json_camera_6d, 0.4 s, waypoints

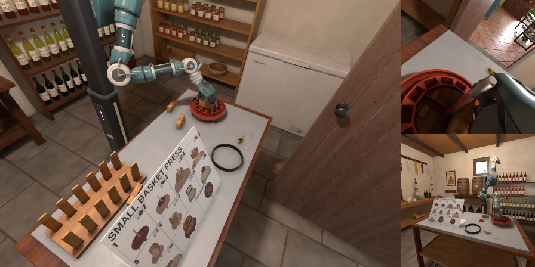R 36 -178 1059, -4 64 77, 89 37 -26, 72, tips 15 -13 123, 15 105 124, 6 43 73, -10 41 63, -21 40 57. Base. Camera 1549, 8 -69 -72
{"arm": {"position": [0.036, -0.178, 1.059], "rotation": [0.453, -0.675, 0.582, 0.890, 0.373, -0.261], "gripper": 0.072, "thumb": [0.015, -0.013, 0.123], "index": [0.015, 0.105, 0.124], "middle": [0.006, 0.043, 0.073], "ring": [-0.010, 0.041, 0.063], "little": [-0.021, 0.040, 0.057]}, "base": [0.000, 0.000, 0.000]}

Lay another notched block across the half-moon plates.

{"arm": {"position": [0.036, -0.181, 1.056], "rotation": [0.453, -0.675, 0.582, 0.890, 0.373, -0.260], "gripper": 0.072, "thumb": [0.015, -0.013, 0.123], "index": [0.015, 0.106, 0.124], "middle": [0.006, 0.044, 0.074], "ring": [-0.010, 0.041, 0.065], "little": [-0.022, 0.039, 0.060]}, "base": [0.000, 0.000, 0.000]}
